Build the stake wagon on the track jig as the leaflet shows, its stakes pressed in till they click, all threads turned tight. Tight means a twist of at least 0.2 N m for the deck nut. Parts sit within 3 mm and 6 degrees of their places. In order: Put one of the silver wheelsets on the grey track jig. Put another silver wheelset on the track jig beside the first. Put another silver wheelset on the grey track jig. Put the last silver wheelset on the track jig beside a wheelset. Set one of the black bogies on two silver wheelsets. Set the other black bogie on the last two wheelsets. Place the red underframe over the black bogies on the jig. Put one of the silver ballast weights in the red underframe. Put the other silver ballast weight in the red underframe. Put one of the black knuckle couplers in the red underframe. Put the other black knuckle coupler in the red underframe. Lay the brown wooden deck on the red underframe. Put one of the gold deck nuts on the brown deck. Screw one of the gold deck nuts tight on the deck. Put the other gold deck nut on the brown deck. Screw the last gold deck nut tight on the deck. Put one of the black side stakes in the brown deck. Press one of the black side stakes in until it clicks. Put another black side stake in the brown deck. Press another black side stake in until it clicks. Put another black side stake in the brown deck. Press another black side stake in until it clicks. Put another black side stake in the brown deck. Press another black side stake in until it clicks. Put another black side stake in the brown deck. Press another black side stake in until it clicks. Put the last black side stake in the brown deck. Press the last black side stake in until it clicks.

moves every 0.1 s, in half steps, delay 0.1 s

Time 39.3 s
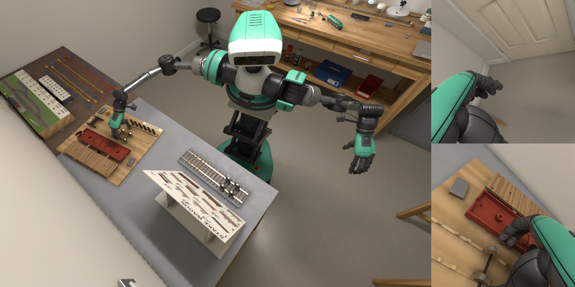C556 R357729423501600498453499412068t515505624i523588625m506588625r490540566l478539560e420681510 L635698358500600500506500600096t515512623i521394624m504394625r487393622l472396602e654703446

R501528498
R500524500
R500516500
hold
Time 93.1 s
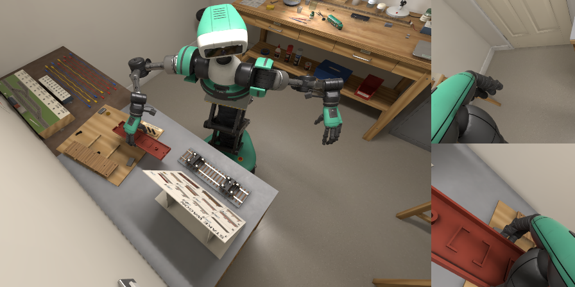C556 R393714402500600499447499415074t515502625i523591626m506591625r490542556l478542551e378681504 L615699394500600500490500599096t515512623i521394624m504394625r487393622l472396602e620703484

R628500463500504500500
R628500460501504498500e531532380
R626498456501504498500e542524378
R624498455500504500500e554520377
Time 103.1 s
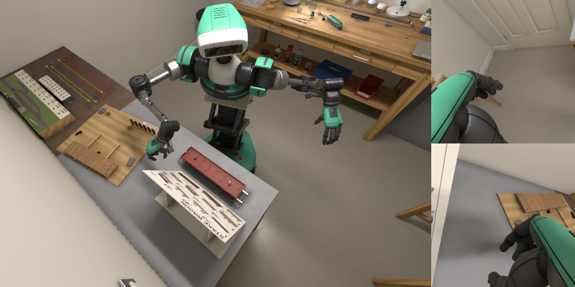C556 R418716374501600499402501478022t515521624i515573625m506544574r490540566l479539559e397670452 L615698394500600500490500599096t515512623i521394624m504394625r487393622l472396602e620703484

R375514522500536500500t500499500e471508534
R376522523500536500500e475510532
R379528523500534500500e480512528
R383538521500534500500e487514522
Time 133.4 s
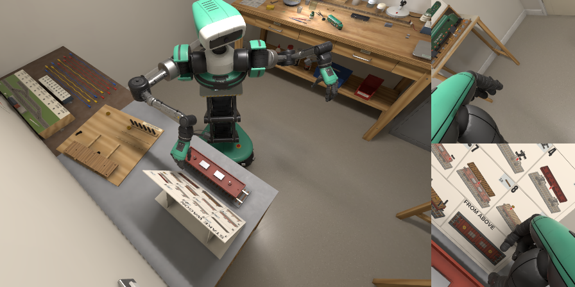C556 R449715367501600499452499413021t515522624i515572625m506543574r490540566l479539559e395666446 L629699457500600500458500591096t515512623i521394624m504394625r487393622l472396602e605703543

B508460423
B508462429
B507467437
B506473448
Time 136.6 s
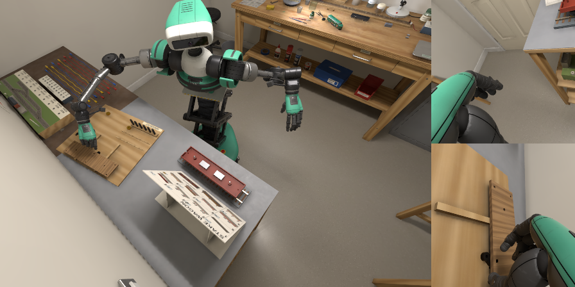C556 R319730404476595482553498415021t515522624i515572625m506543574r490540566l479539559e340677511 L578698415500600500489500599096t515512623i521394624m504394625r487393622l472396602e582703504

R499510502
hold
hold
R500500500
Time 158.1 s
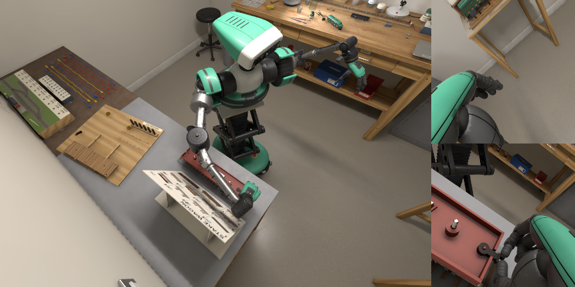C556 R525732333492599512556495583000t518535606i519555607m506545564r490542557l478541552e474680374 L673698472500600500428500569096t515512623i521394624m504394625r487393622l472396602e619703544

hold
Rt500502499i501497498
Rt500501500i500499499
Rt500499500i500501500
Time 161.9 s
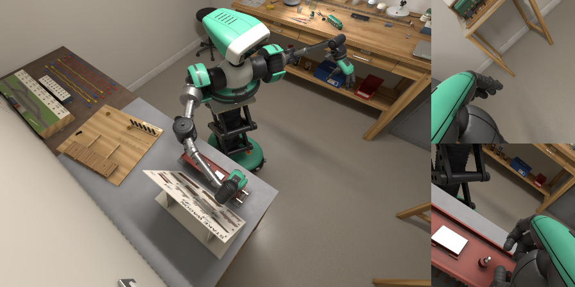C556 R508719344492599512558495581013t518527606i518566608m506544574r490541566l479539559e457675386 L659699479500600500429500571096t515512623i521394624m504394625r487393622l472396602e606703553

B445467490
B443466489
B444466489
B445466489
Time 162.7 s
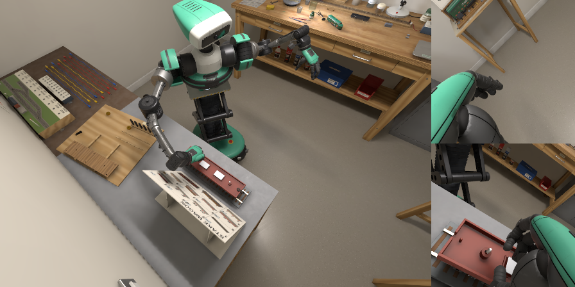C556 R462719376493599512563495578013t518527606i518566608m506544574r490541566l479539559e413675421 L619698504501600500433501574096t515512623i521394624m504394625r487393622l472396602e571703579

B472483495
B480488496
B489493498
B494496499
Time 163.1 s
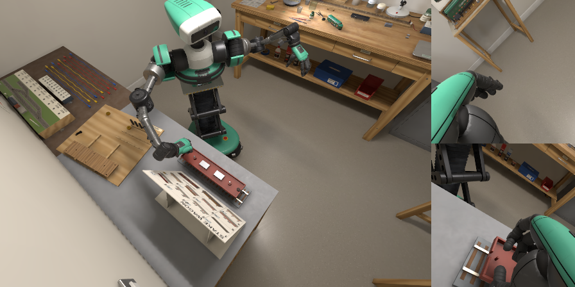C556 R449719386493599512564495577013t518527606i518566608m506544574r490541566l479539559e401675431 L609698511501600500434501575096t515512623i521394624m504394625r487393622l472396602e561703587

B494495499
B487490497
B479484496
B471478494
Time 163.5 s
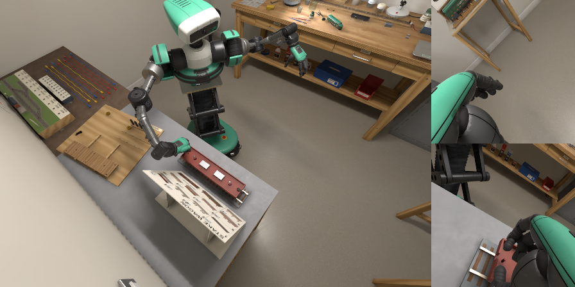C556 R446720388493599513564495576013t518527606i518566608m506544574r490541566l479539559e397675434 L607699511500600500435500576096t515512623i521394624m504394625r487393622l472396602e558703589

B466474493
B460470492
B456467491
B452465490
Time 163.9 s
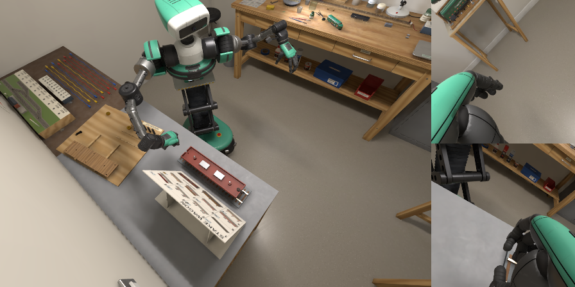C556 R429719399493599512566495575013t518527606i518566608m506544574r490541566l479539559e382675445 L592698519500600500436500577096t515512623i521394624m504394625r487393622l472396602e546703597

R498498503 B451463490
B449462490
B450462490
B452464490
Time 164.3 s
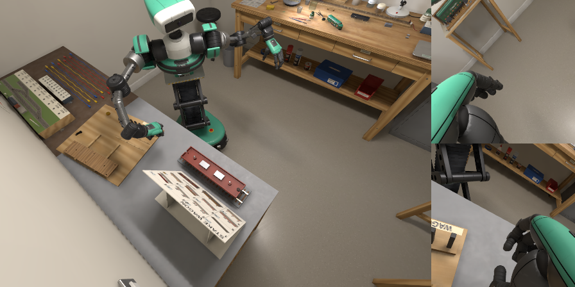C556 R410719412493599512567495574013t518527606i518566608m506544574r490541566l479539559e361675462 L575699529500600500438500578096t515512623i521394624m504394625r487393622l472396602e529703609

B455466490
B458469491
B463473492
B470477494
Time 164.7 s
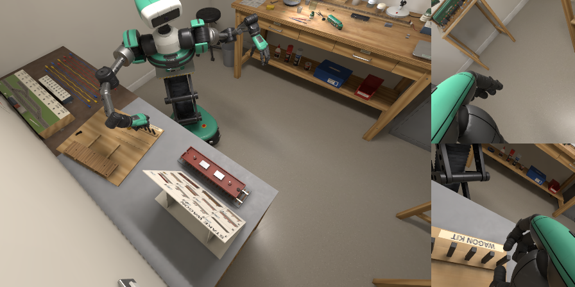C556 R385719430494599513570495572013t518527606i518566608m506544574r490541566l479539559e341675479 L554698542501600500440500580096t515512623i521394624m504394625r487393622l472396602e513703621

B477482495
B484488497
B492494498
hold
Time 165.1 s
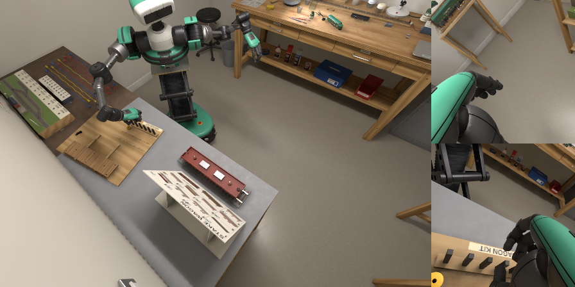C556 R374719438494599512571495571013t518527606i518566608m506544574r490541566l479539559e330675488 L545698548501600500441501581096t515512623i521394624m504394625r487393622l472396602e504703628

hold
hold
hold
hold
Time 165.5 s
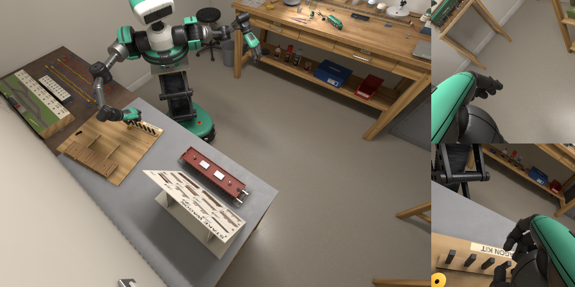C556 R373720439494599513571495570013t518527606i518566608m506544574r490541566l479539559e329675489 L544699548500600500442500581096t515512623i521394624m504394625r487393622l472396602e504703629

hold
hold
R484500499500508500500
R462500498498518499500
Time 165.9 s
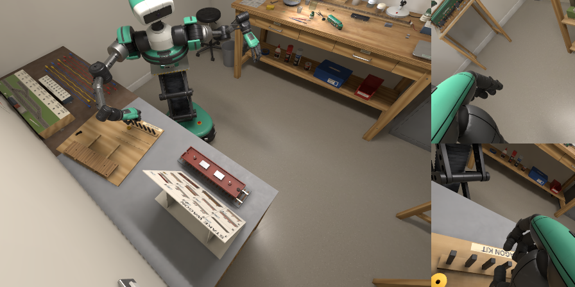C556 R373719439494599513571495570013t518527606i518566608m506544574r490541566l479539559e329675489 L544698548500600500442500581096t515512623i521394624m504394625r487393622l472396602e504703629

R429498497497532498500
R403498496497544498500
R380500494496556499500e396498554
R366500492496562499500e397496567
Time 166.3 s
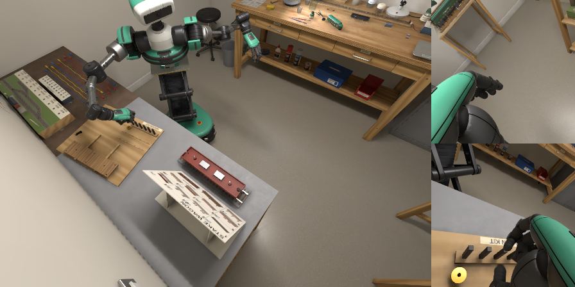C556 R364719438497599512581496559013t518527606i518566608m506544574r490541566l479539559e317676493 L544699548500600500442500581096t515512623i521394624m504394625r487393622l472396602e504703629

R361498493496566499500e405496570
R360500494496566499500e416500571
R361500493494566501500e429498570
R359502492493566503500
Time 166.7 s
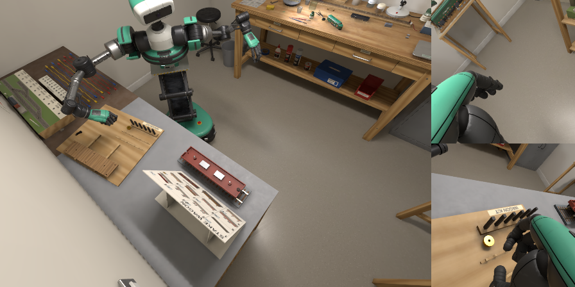C556 R334719436502600509599496514013t518527606i518566608m506544574r490541566l479539559e298675506 L544699548500600500442500581096t515512623i521394624m504394625r487393622l472396602e504703629

R359504492493566503500
R361512493495566504500
R364518492495566504500
R366526492495564504500
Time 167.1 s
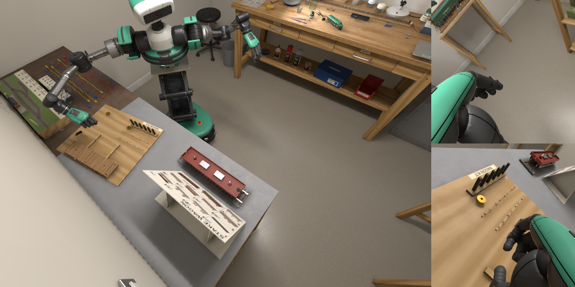C556 R307721434504600504595497469013t518527606i518566608m506544574r490541566l479539559e287675519 L544698548500600500442500581096t515512623i521394624m504394625r487393622l472396602e504703629

R368538493495562504500
R375548493497558505500
R403556496497546505500
R435556496497532505500
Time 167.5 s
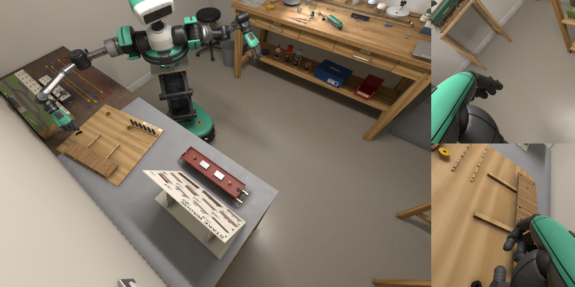C556 R280728432503600500573498432013t518527606i518566608m506544574r490541566l479539559e284677525 L544698548500600500442500581096t515512623i521394624m504394625r487393622l472396602e504703629

R466544496498518503500
R485528497
R498512499
R500504500
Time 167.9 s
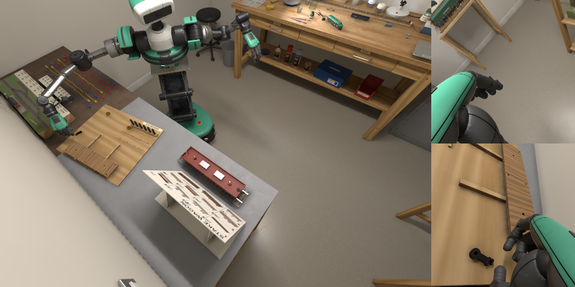C556 R271737431502600499561498421013t518527606i518566608m506544574r490541566l479539559e284679526 L544698548500600500442500581096t515512623i521394624m504394625r487393622l472396602e504703629

hold
hold
hold
R502508501
R502516501502502501500
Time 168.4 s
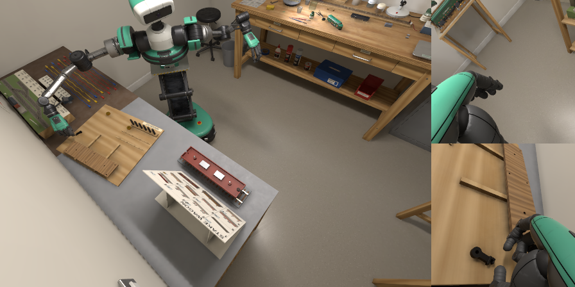C556 R271737431501600498561498421013t518527606i518566608m506544574r490541566l479539559e284679526 L544698548500600500442500581096t515512623i521394624m504394625r487393622l472396602e504703629

R502528501
R502534501
R502528501
R500516500
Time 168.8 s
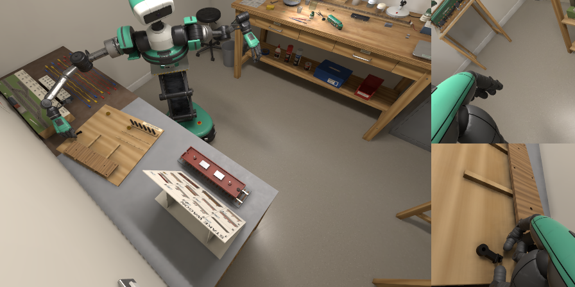C556 R271743432501600499561499421013t518527606i518566608m506544574r490541566l479539559e284680525 L544698548500600500442500581096t515512623i521394624m504394625r487393622l472396602e504703629

Re501494496
R500502500
hold
hold
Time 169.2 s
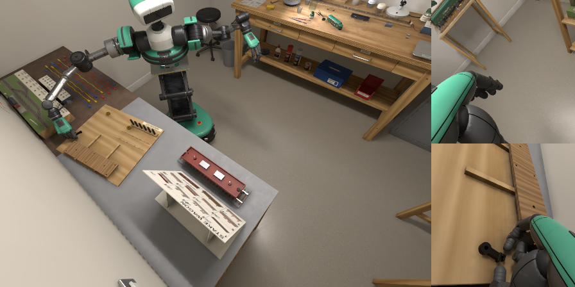C556 R271744432501600499561499421013t518527606i518566608m506544574r490541566l479539559e284680525 L544699548500600500442500581096t515512623i521394624m504394625r487393622l472396602e504703629

hold
Rt500505500i500495500
hold
Ri500495500
Rt500502500i501495500
Ri501495500
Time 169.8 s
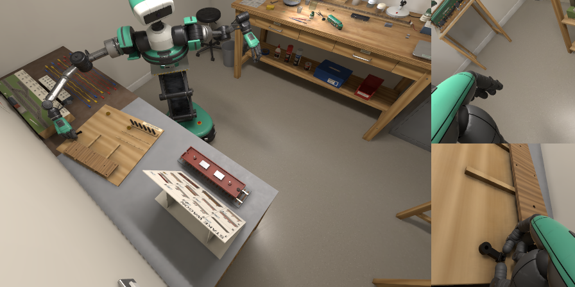C556 R271744432501600499561499421006t518532607i518562608m506544574r490541566l479539559e284680525 L544698548500600500442500581096t515512623i521394624m504394625r487393622l472396602e504703629

Rt500502500i501495500
Rt500503500i500495500
Rt500504500i500495500
Rt500500499i500499499
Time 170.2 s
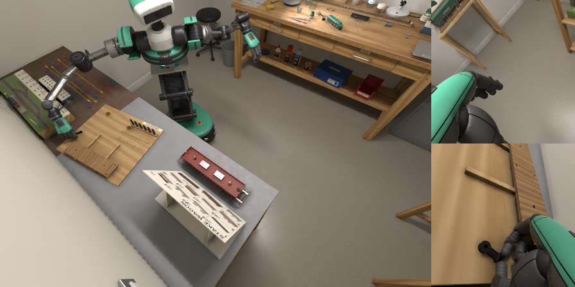C556 R271744432501600499561499421001t518534607i519556608m506544574r490541566l479539559e284680525 L544698548500600500442500581096t515512623i521394624m504394625r487393622l472396602e504703629

Rt501502498i501498498m500500498r500500498l500500498
Rt501503497m500500497r500500497
Rt500504498i500496499m500500497r500500497l500500497
Rm500500497r500500497
Rm500500497r500500497l501501498
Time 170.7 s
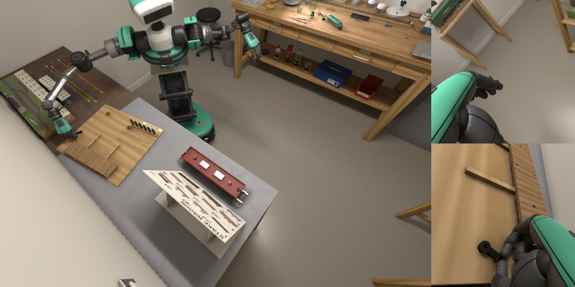C556 R271744432501600499561499421000t518535606i519555607m507544571r490541563l479539557e284680525 L544698548500600500442500581096t515512623i521394624m504394625r487393622l472396602e504703629

Ri501496498m500500497r500500497l501501498
R500500500m500500497r500500497l500501498
R500498500
R500496500m500501497r500501498l500501498
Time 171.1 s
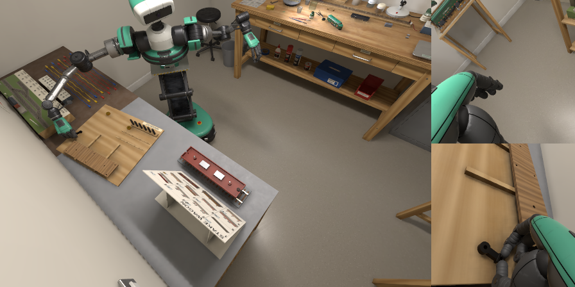C556 R271744432501600499561499421000t517535606i519555608m507544567r490541560l479540554e284680525 L544698548500600500442500581096t515512623i521394624m504394625r487393622l472396602e504703629

R500492500
R500488500
R503476500
R509462501500502500500
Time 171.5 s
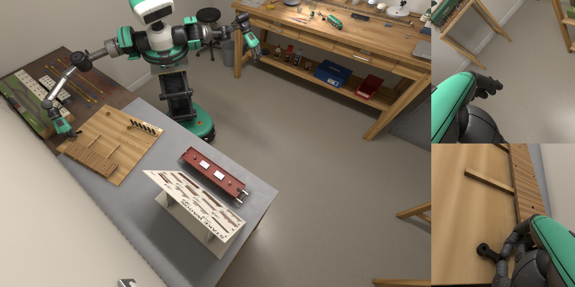C556 R271743432501600499561499421000t517535606i519555608m507545564r490541558l479541552e284679525 L544698548500600500442500581096t515512623i521394624m504394625r487393622l472396602e504703629

R530446506500508500500
R558436511500516500500
R591440517500524500500
R614448519498530499500
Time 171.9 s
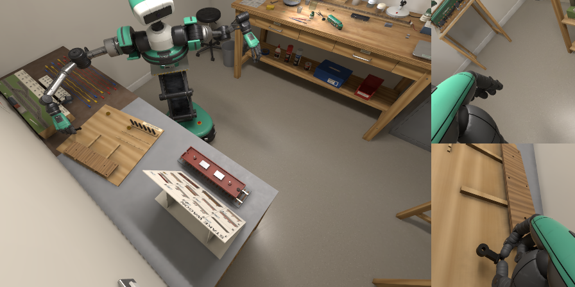C556 R277734433501600499556499417000t517535606i519555608m507545564r490541558l479541552e281676532 L544698548500600500442500581096t515512623i521394624m504394625r487393622l472396602e504703629

R629460522498534499500
R635472524500536497500
R638482523501536498500
R638488523501536498500
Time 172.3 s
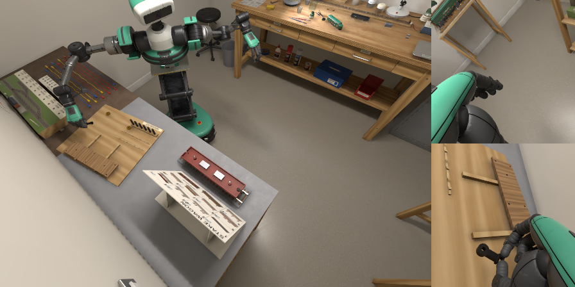C556 R297726436500600499540499408000t517535606i519555608m507545564r490541558l479541552e277674543 L544698548500600500442500581096t515512623i521394624m504394625r487393622l472396602e504703629

R638492523501536498500
R636498525501538498500
R635500524500538500500
R636500522500538500500e529506417
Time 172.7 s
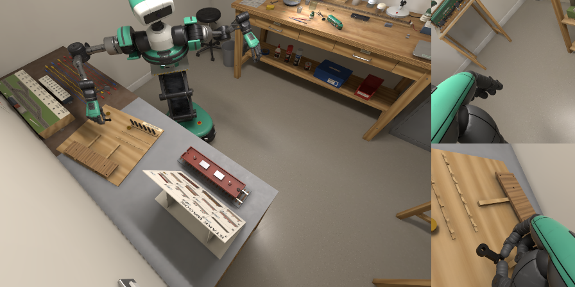C556 R327724442500600500513500401000t517535606i519555608m507545564r490541558l479541552e278674539 L544698548500600500442500581096t515512623i521394624m504394625r487393622l472396602e504703629

R636498522501536498500
R634496521501536498500
R635500524501536498500
R636500525500538500500
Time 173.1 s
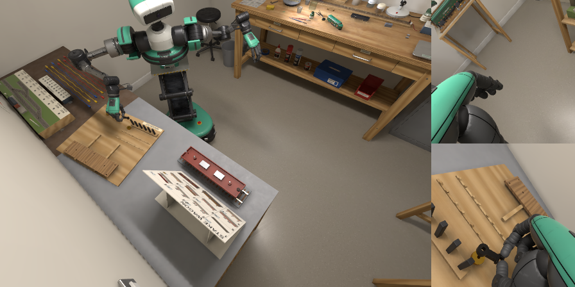C556 R351724447500600500491500400000t517535606i519555608m507545564r490541558l479541552e286675521 L544698548500600500442500581096t515512623i521394624m504394625r487393622l472396602e504703628

R636500525500538500500
R633500523500536500500e626508398
R613500520501530498500e618504422
R589500516501524498500e598502447
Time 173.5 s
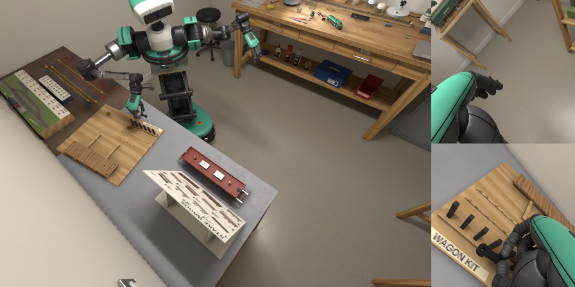C556 R381724452500600500463500407000t517535606i519555608m507545564r490541558l479541552e307678499 L544698548501600500442500581096t515512623i521394624m504394625r487393622l472396602e504703629

R558500511502516501500e566498468
R531498507500508500500e541492483
R512500504500504500500e515492493
hold
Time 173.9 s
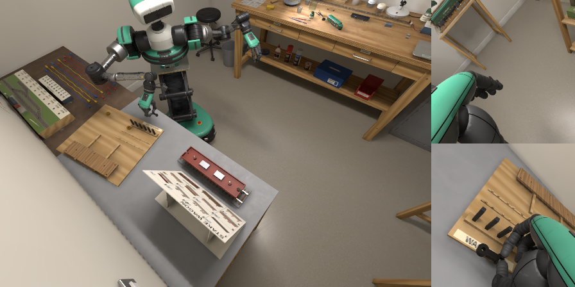C556 R394724455500600500451500413000t517535606i519555608m507545564r490541558l479541552e322677491 L544699548500600500442500581096t515512623i521394624m504394625r487393622l472396602e504703629

hold
hold
hold
B503502499
B508507497
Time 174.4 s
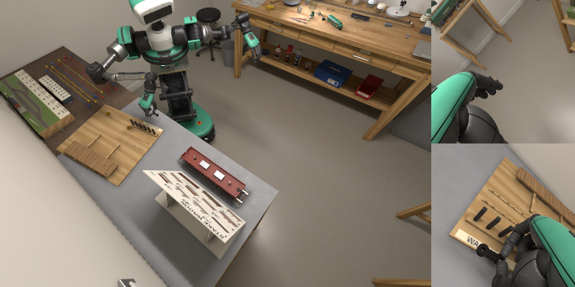C556 R395724455500600500451500413000t517535606i519555608m507545564r490541558l479541552e322677491 L544699548500600500442500581096t515512623i521394624m504394625r487393622l472396602e504703629

B514513495
B520519494
Rt501503499i500496497r499501499 B526524492
B532529490
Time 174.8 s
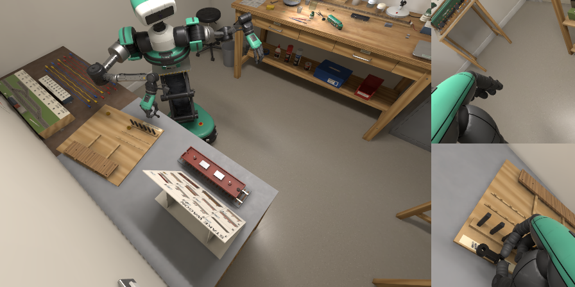C556 R397724452500600500450500413000t517535606i519555608m507545564r490541558l479541552e327677488 L547698544501600500442501582096t515512623i521394624m504394625r487393622l472396602e509703624

B536532488
B540536487
B543539486
B546542486
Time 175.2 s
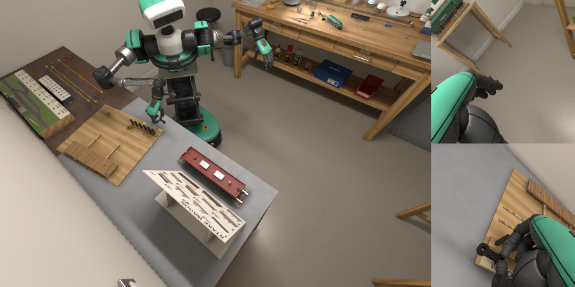C556 R409724440500600500447500415000t518535606i519555607m507545564r490542557l479541552e338677479 L562698527501600500445501584096t515512623i521394624m504394625r487393622l472396602e525703609

B548543485
B549544485
B548543484
B547542485
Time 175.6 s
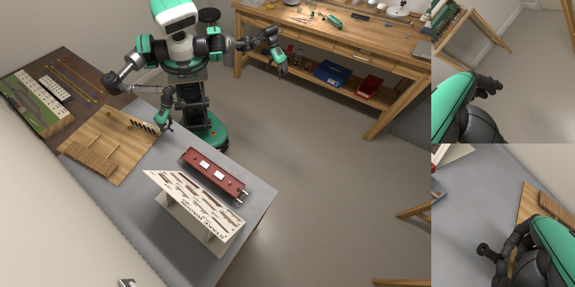C556 R423724424500600500444500417000t518535606i519555607m507545564r490542557l479541552e354677466 L580699504500600500449500586096t515512623i521394624m504394625r487393622l472396602e546703588

B546541485
B543539487
B540536487
B536532489
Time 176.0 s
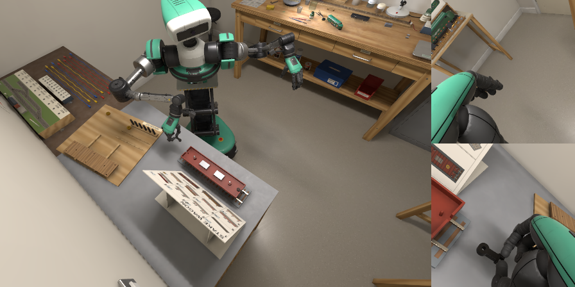C556 R436724408500600500440500420000t518535606i519555607m507545564r490542557l479541552e369677453 L596699482500600500452500588096t515512623i521394624m504394625r487393622l472396602e566703567

B531528490
B525523492
B519518494
B514513496
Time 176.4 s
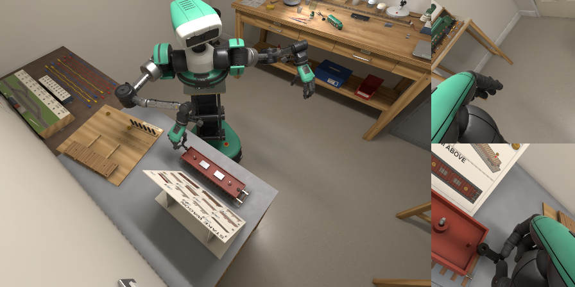C556 R445724396500600501438500421000t518535606i519555607m507545564r490542557l479541552e379677443 L607699466500600500455500589096t515512623i521394624m504394625r487393622l472396602e579703552

B507507498
hold
hold
hold
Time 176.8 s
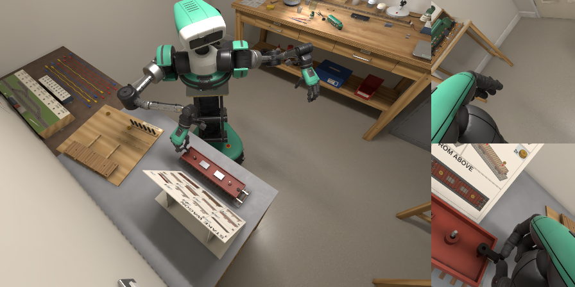C556 R448724393500600501438500422000t518535606i519555607m507545564r490542557l479541552e382677440 L610699461500600500455500589096t515512623i521394624m504394625r487393622l472396602e583703547

hold
hold
R500502500498498499500
R497504500495496497500
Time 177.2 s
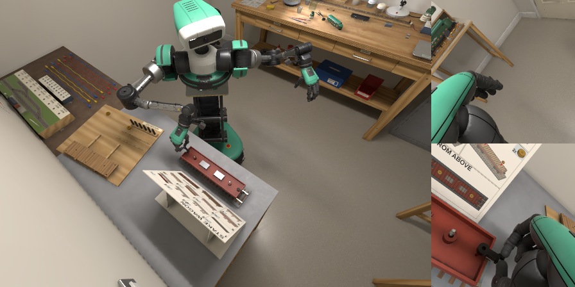C556 R447724393500600500438500422000t518535606i519555607m507545564r490542557l479541552e382677440 L610699462500600500455500589096t515512623i521394624m504394625r487393622l472396602e582703548

R494510501490494493500
R493514500486492488500
R493518500486492488500
R496518499490494490500
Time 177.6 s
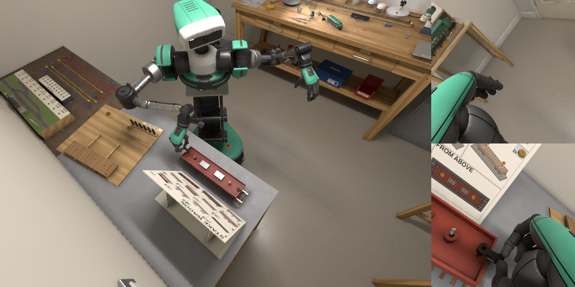C556 R447725393503600496440499420000t518535606i519555607m507545564r490542557l479541552e378678443 L609698462500600500455500589096t515512623i521394624m504394625r487393622l472396602e582703548

R497514500493496495500
R500510500
hold
hold
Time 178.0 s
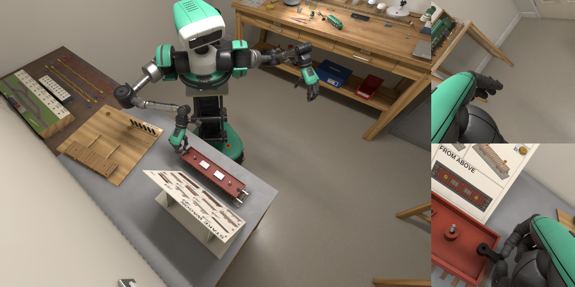C556 R446729393509599490443497418000t518535606i519555607m507545564r490542557l479541552e375680445 L609698462500600500455500589096t515512623i521394624m504394625r487393622l472396602e582703548

hold
R497500500498500499500
R496500502
R496506502
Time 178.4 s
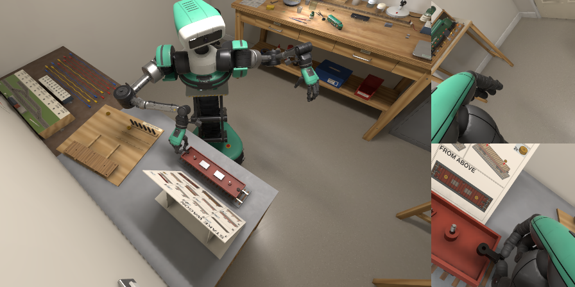C556 R446729392510599489443496418000t518535606i519555607m507545564r490542557l479541552e374680445 L610699462500600500455500589096t515512623i521394624m504394625r487393622l472396602e582703548

R499510502
R500514500
R500512500
R500510500
